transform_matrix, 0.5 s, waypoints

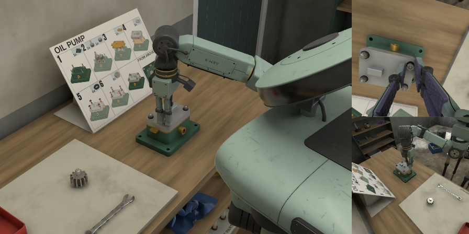R 644 -87 114, 0 0 -100, -44 90 0, 19. Base. Camera -154 598 848, 61 -55 -57, -67 -75 1
matrix: -0.897 -0.443 -0.001 0.644 -0.443 0.897 -0.004 -0.087 0.002 -0.003 -1.000 0.114; gripper: 0.019
base: 0.000 0.000 0.000

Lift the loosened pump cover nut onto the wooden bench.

matrix: -0.934 0.358 0.000 0.644 0.358 0.934 -0.001 -0.088 0.000 -0.001 -1.000 0.113
